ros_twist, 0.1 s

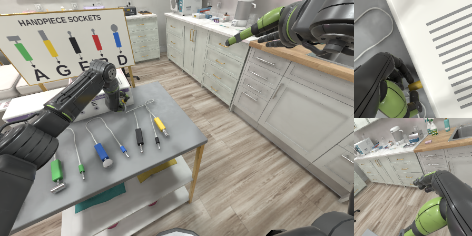R 443 -275 1216, 80 32 -50, 42 -90 8, 96, tips 15 -12 123, 21 106 124, 4 106 125, -13 107 122, -28 104 102. L 684 99 888, 48 -52 -71, 23 -71 67, 6, tips 17 -32 107, 18 -61 108, 7 -45 63, -10 -43 56, -22 -41 51. Base. Camera 103 -20 1306, 70 -16 -69, -23 -97 0

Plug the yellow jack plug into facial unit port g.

right_twist: {linear: {x: 0.000, y: 0.000, z: 0.000}, angular: {x: 0.00, y: 0.00, z: 0.00}}
right_gripper: {position: 0.096}
right_thumb: {thumb_x: 0.000, thumb_y: 0.000, thumb_z: 0.000}
right_index: {index_x: 0.000, index_y: 0.000, index_z: 0.000}
right_middle: {middle_x: 0.000, middle_y: 0.000, middle_z: 0.000}
right_ring: {ring_x: 0.000, ring_y: 0.000, ring_z: 0.000}
right_little: {little_x: 0.000, little_y: 0.000, little_z: 0.000}
left_twist: {linear: {x: 0.000, y: 0.000, z: 0.000}, angular: {x: 0.00, y: 0.00, z: 0.00}}
left_gripper: {position: 0.013}
left_thumb: {thumb_x: 0.000, thumb_y: -0.014, thumb_z: 0.001}
left_index: {index_x: 0.000, index_y: 0.000, index_z: 0.000}
left_middle: {middle_x: 0.000, middle_y: -0.010, middle_z: 0.011}
left_ring: {ring_x: 0.000, ring_y: -0.011, ring_z: 0.001}
left_little: {little_x: 0.000, little_y: -0.010, little_z: 0.011}
cmd_vel: {linear: {x: 0.000, y: 0.000}, angular: {z: 0.00}}
